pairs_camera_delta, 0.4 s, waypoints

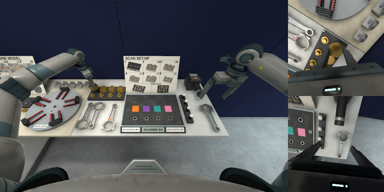R 417 2 582, 0 64 77, 100 0 0, 128. L -411 -82 781, 0 64 77, -64 -59 49, 54. Base. Head 0 50. Camera 602, 0 -64 -77

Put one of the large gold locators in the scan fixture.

R: position x=+1 y=+0 z=+0 rotation rx=+0.1 ry=-0.1 rz=+0.1 | L: position x=+135 y=+57 z=-90 rotation rx=-0.2 ry=+0.0 rz=+0.0 grip=-10 | base forward=+0 left=+0 turn_left=+0.0 | head pan=-0.2 tilt=+0.0
